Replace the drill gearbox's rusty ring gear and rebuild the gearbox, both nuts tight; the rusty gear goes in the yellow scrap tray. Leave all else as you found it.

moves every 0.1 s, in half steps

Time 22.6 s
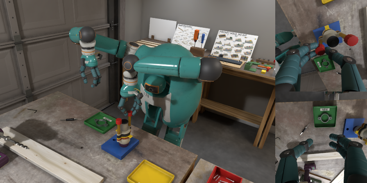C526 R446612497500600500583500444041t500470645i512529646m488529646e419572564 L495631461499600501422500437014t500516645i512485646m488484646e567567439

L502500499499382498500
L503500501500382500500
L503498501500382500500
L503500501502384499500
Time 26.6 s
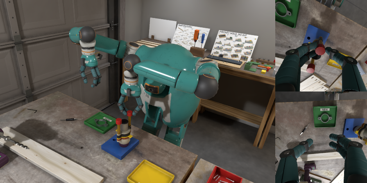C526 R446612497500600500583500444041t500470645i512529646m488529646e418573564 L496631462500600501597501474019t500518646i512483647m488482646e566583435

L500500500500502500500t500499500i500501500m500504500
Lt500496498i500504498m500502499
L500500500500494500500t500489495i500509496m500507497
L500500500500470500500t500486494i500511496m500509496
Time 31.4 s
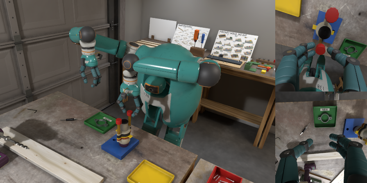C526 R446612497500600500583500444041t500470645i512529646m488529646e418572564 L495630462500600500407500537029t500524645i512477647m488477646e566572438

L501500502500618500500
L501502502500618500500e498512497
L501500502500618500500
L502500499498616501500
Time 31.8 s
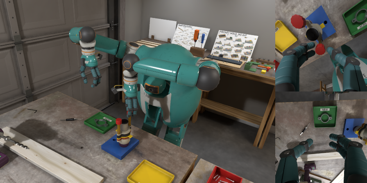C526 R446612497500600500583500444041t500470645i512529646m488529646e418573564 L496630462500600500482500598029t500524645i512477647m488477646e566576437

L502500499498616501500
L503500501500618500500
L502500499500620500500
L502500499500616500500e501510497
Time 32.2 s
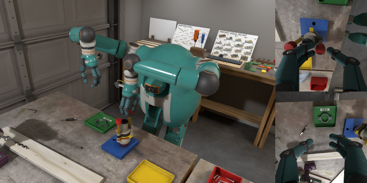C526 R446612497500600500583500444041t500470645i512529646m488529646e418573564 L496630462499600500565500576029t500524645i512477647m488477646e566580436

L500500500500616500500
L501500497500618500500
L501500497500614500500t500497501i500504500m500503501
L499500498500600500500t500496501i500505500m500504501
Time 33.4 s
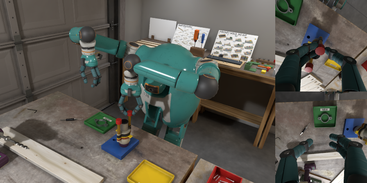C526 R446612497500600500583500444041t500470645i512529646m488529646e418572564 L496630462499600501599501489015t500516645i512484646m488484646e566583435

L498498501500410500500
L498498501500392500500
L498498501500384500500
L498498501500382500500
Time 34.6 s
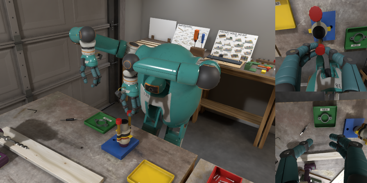C526 R446612497500600500583500444041t500470645i512529646m488529646e419572564 L495630462499600500421499561015t500516645i512485646m488484646e566574437

L499500498502382499500
L501498497502382499500
L501498497500382500500
L502500499500382500500
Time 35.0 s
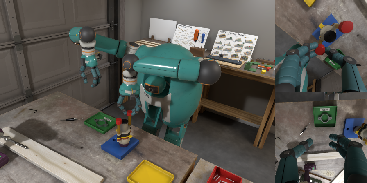C526 R446612497500600500583500444041t500470645i512529646m488529646e418572564 L495630462500600500401500487015t500516645i512485646m488484646e567570438

L502498499500384500500e505472509
L502498499500382500500
L502500499500380500500
L502500499500384500500
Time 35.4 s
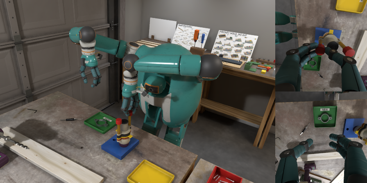C526 R446612497500600500583500444041t500470645i512529646m488529646e418572564 L496630461499600500447500415015t500516645i512485646m488484646e567565440

L502498499500384500500
L503498501502382499500
L503500501502380499500
L503500501500384500500e502470515
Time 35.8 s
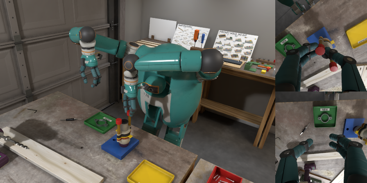C526 R446612497500600500583500444041t500470645i512529646m488529646e418572564 L496630462499600501543501410015t500516645i512485646m488484646e568560442

L503498501500402500500
L500500500500424500500t500487495i500510497m500511496
L500500500500456500500t500495499i500503499m500504499
L500498500500490500500t500501500i500499500m500499500
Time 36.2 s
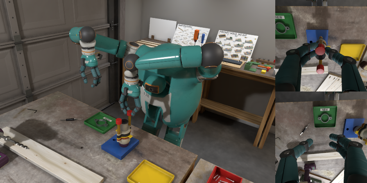C526 R446612497500600500583500444041t500470645i512529646m488529646e419572564 L496630462499600500579501439016t500517645i512484646m488483647e568556444

L499500498500522500500t500502500i500498500m500498500
L499500498500548500500t500503500i500497500m500497500
L499500498500580500500t500504500i500496500m500496500
L499500498500606500500t500505500i500495500m500496500
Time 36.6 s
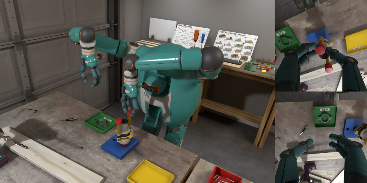C526 R446612497500600500583500444041t500470645i512529646m488529646e419572564 L496630461499600501552501415022t500520645i512481646m488480647e568559443

L499500498500614500500i500497500
L498500501498616501500
L498500501498618501500m500499500e496518493
L498500501500618500500
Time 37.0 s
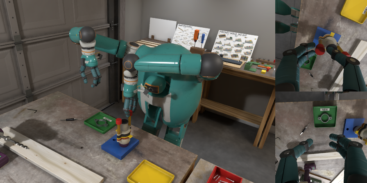C526 R446612497500600500583500444041t500470645i512529646m488529646e419572564 L496630461499600500457500410029t500524645i512478646m488477647e568564440

L497500502500618500500
L498500501498616501500i500499500
L499500503498618501500
L499502503500614500500t500496500i500504500m500504500e497516495
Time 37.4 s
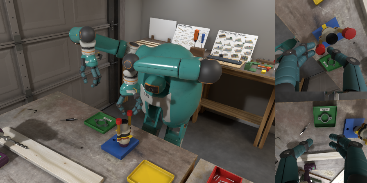C526 R446612497500600500583500444041t500470645i512529646m488529646e419572564 L495630462499600500403499476029t500524645i512477646m488477647e567569438

L499502503500590500500t500495500m500505500
L501500502500562500500m500505500
L500498500500534500500t500495500i500504500m500505500
L500500500500512500500t500496500i500504500m500505500
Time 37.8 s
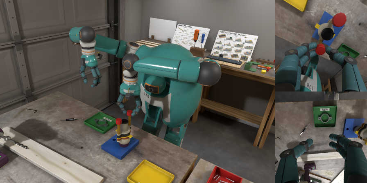C526 R446612497500600500583500444041t500470645i512529646m488529646e418572564 L495630462499600501401499516019t500518646i512482646m488483647e567571438

Lt500501500i500504500m500501500
Lt500495498i500503499m500504498
L500500500500492500500t500488495i500507497m500509496
L499500498500456500500t500485494i500508497m500510496
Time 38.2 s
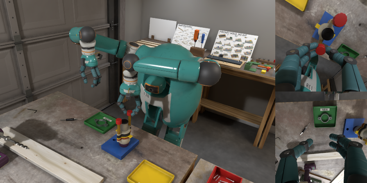C526 R446612497500600500583500444041t500470645i512529646m488529646e418572564 L495630462500600500401499514016t500518645i512484646m488484646e567571438

L499500498500418500500i500508497m500510497
L501498497500394500500t500487495
L501498497500386500500e502476508
L502500499500382500500
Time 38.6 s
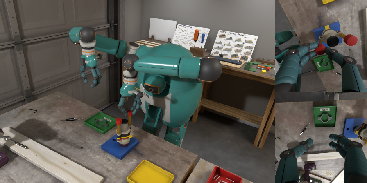C526 R446612497500600500583500444041t500470645i512529646m488529646e418572564 L495630462499600500417500445015t500517645i512484646m488484646e567567439

L502500499500382500500t500486494i500510496m500512495
L502498499502384499500t500484493i500511496m500513495
L502498499502382499500t500488495i500508497m500510496
L502498499500382500500e502470512
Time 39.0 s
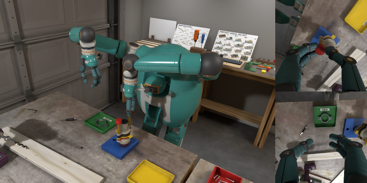C526 R446612497500600500583500444041t500470645i512529646m488529646e418572564 L496630461500600501502501400015t500517645i512484646m488484646e568563441

L503498501500384500500t500486494i500510496m500511496
L503498501500390500500t500484493i500512496m500513495
L503500501500400500500t500486494i500510496m500512496
L502498499500440500500t500484493i500511496m500513495
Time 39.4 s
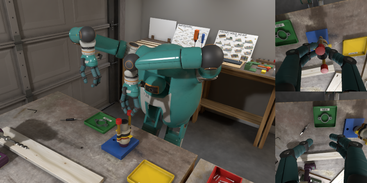C526 R446612497500600500583500444041t500470645i512529646m488529646e418573564 L496630462499600500571501429015t500516645i512484646m488484646e568557443

L500496500t500482492i500513495m500515494
L500494500t500485493i500511496m500513495
L500494500t500488495i500508497m500510496
hold
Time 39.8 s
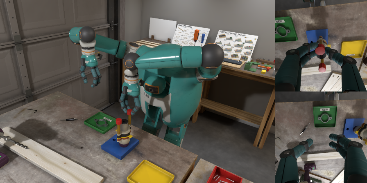C526 R446612497500600500583500444041t500470645i512529646m488529646e418573564 L496629462499600500573501431015t500516645i512484646m488484646e568557444

L500498500
Li500509497
Lt500486495i500510497m500512496
L500498500t500484493i500513495m500514495
L500490500t500483492m500515494
L500482500
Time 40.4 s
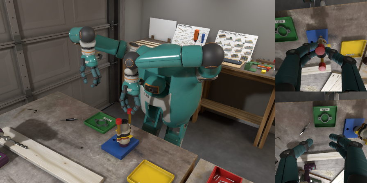C526 R446612497500600500583500444041t500470645i512529646m488529646e418573564 L496628461499600500573501431015t500516645i512484646m488484646e568556444

L505472497500512500500
L514468492499526498500
L527476483499542498500
L541490475502554499500
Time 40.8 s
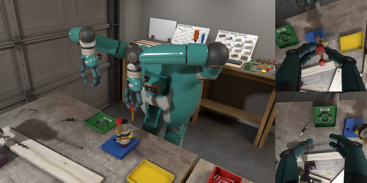C526 R446612497500600500583500444041t500470645i512529646m488529646e418573564 L500622459500600500554500416015t500516645i512484646m488484646e572555443

L546498472502564499500
L548500471500572500500
L546502472500580500500e549514486
L544504473500586500500
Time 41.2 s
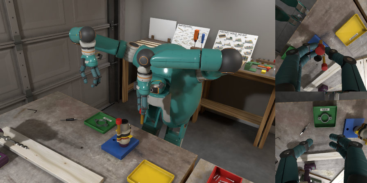C526 R446612497500600500583500444041t500470645i512529646m488529646e418573564 L510622453500600501509501400015t500516645i512484646m488484646e583559439

L544510473500590500500
L543520474499594498500
L538528474500598500500
L532536480500598500500e535528489
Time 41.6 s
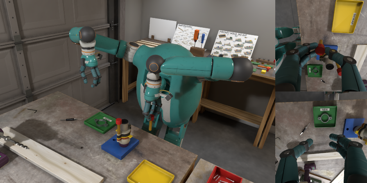C526 R446612497500600500583500444041t500470645i512529646m488529646e419572564 L520627447500600500435500424015t500516645i512484646m488484646e593565436

L524544486500596500500e525528491
L516548491500594500500e517530490
L510554494500592500500e509534488
R501500497500504500500 L507554496498590501500e506534490
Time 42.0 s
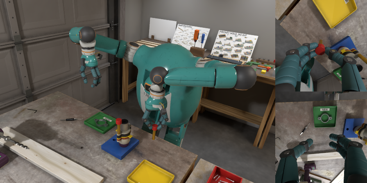C526 R446612497500600500583500444041t500470645i512529646m488529646e419572564 L523638445500600500401500484014t500516645i512484646m488484646e597572434

R508500489500518500500 L503554498500582500500e501532490
R518500479500536500500 L500550500500578500500e498528492
R529508465500550500500 L500558500500568500500e495532491
R536502454498560501500 L499554498501560502500
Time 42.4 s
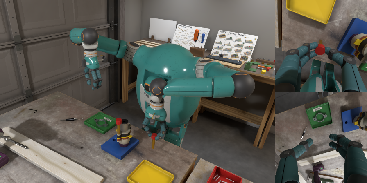C526 R450612491500600500563500422041t500470645i512529646m488529646e420572558 L523650444500600500408500538014t500516645i512484646m488484646e596579432

R539504451500570500500 L500550500500548500500t500486494i500512495m500513495
R539504451500576500500 L500544500500534500500t500489496i500509497m500511497
R537504452498582501500e525484451 L500532500500518500500
R537504452498590501500e528482452 L500522500t500491497i500507498m500508498
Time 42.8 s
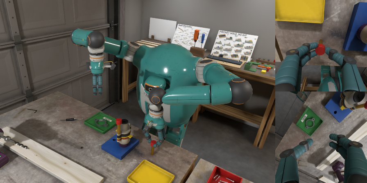C526 R459613480500600501508501400041t500470645i512529646m488529646e425569546 L523659444500600500418500558015t500517645i512484646m488484647e595584431

R540504452498594501500e529484454 L500510500t500497499i500502499m500503499
R539508451498596501500e531488453 L501506502t500500499i500499500m500499500
R537504452498596501500e534486454 Lt500502500i500498500m500498500
R537504452498596501500e536486454 L500500500t500503500i500497500m500497500
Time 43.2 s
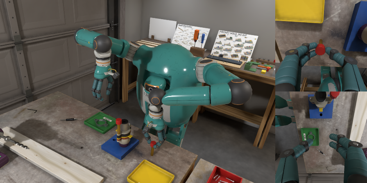C526 R466614471500600501447501415041t500470645i512529646m488529646e432566536 L523660445500600500418500557018t500518645i512482646m488483647e595585431

R537504452498596501500e539486455 L500490500t500504500i500496500m500496499
R539504451497594499500e541486459 L502474499t500504500i500496500m500496499
R538506453498590501500 L507460496t500511500i500489500m500488500
R538504453498586501500 L513446490t500518500i500481500m500481500
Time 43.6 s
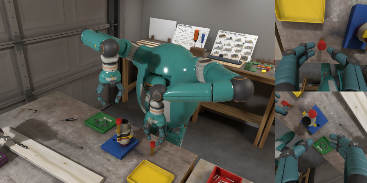C526 R476615459500600501402500478041t500470645i512529646m488529646e441563526 L524653444500600500418500557035t500527645i512474646m488474646e597582431

R537506452498578501500 L528436480t500519500i500481500m500481500
R537508452498572501500 L544428468
R536514454500564500500 L555430460t500507500m500493500
R533524461500554500500e541506468 L559434458
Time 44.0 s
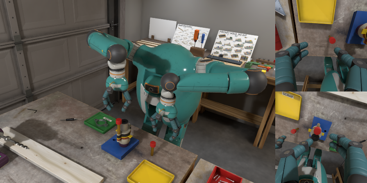C526 R484618448500600502405500530041t500470645i512529646m488529646e452564516 L535638437500600500418500557067t500543645i512459646m488458646e608576434

R520530475498538501500e523506480 L554440461500500500500
R508528489498522501500e507508492 L548446466
R501518497500510500500 L535462476
L521476484
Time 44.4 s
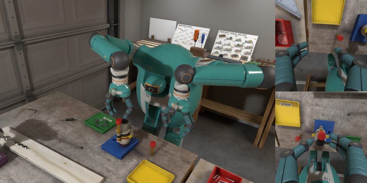C526 R486623446500600501410499544041t500470645i512529646m488529646e455565513 L544628430499600500418499557068t500544645i512458646m488458646e618572438

L509492492
hold
hold
hold
hold
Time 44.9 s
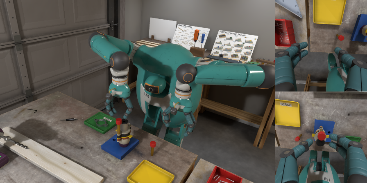C526 R486623446500600501410499544041t500470645i512529646m488529646e455565513 L544627430500600500418500557068t500544645i512458646m488458646e619572438

hold
hold
hold
R500516500499500498500t500505500i500495500m500495500
R500530500
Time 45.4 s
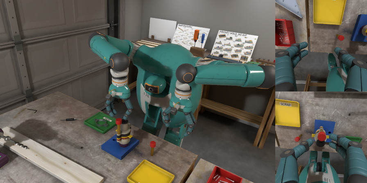C526 R486625446501600501410500544037t500473645i512527646m488527646e455566513 L545627430500600500418500557068t500544645i512458646m488458646e619572438

R499538498497500499500t500505500
R499534498t500505499i500496499m500496499
R500522500t500519493i500486496m500486496
R500508500500502500500t500504500i500494500m500494500
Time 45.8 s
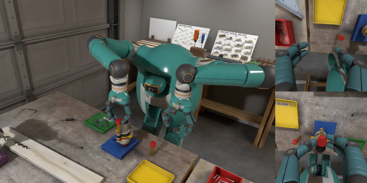C526 R485631446501600500410501544022t500481644i512520645m488520645e453569513 L544627430500600500418500557068t500544645i512458646m488458646e619572438

Rt500501502
Rt500507498i500496499m500495499
R500500500t500524488i500482493m500482493
Rt500536476i500471485m500471485
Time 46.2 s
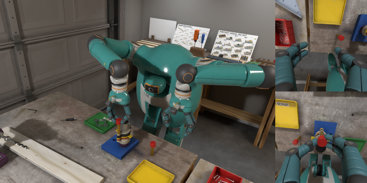C526 R486631446501600500410501545014t500485644i512516645m488516645e453569513 L544627429500600500418500557068t500544645i512458646m488458646e619572438

R500498500500494500500t500535476i500471485m500471485
R500498500500464500500t500536475i500470484m500469484
R501498502499432498500t500536476i500470485
R499498503499408498500e494506501
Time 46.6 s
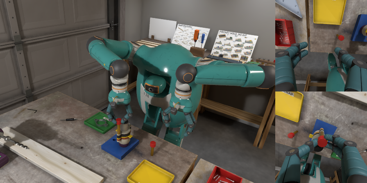C526 R486631446501600500401501510013t500485643i512515645m488516645e452571513 L544627430500600500418500557068t500544645i512458646m488458646e619572438

R499498503500390500500
R498498501500384500500
R498498501499384498500
R498498501499382498500e494510501
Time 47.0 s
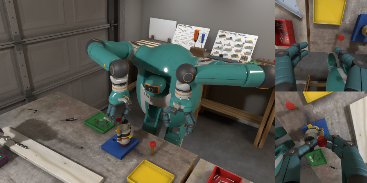C526 R486631446501600500428500431013t500485643i512515645m488516645e451574513 L544627430500600500418500557068t500544645i512458646m488458646e619572438

R497496499500380500500
R497496499500382500500
R497496499500382500500
R498496497500382500500e499506498
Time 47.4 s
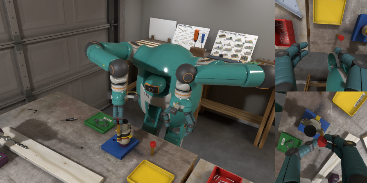C526 R485631447501600500509500400013t500485643i512515645m488516645e450577513 L544627430500600500418500557068t500544645i512458646m488458646e619572438

R498496497500384500500
R498496497500382500500
R500496496500382500500e502508499
R500496496500382500500
